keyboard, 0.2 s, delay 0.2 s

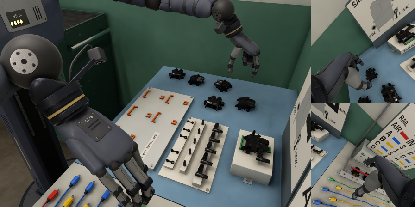R -69 329 245, 0 100 0, 87 0 -50, 96, tips 15 -12 123, 21 106 124, 4 106 125, -13 107 122, -28 104 102. L 304 397 737, -1 100 0, -89 -1 45, 41, tips 15 -7 125, 16 -82 126, 6 -44 74, -10 -40 65, -21 -39 59. Base. Camera 552, -1 59 81, 100 2 0

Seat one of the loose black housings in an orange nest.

L> d13 f36 w5 z8
